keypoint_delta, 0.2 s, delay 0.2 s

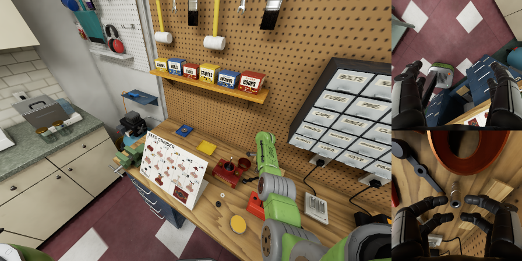R 420 749 480, 21 98 -6, 25 1 97, 26, tips 18 -22 131, 18 21 131, -18 14 130, -18 -14 130. L -672 553 35, 0 100 0, -19 0 98, 126, tips 18 74 147, 18 -74 147, -18 -74 147, -18 74 147. Base. Head -2 42. Camera 804, 0 66 75, 100 0 0

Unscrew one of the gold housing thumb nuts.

R500500500499499496501499504t500499500i500502500m500509501r500492500 L500500500 B500500500
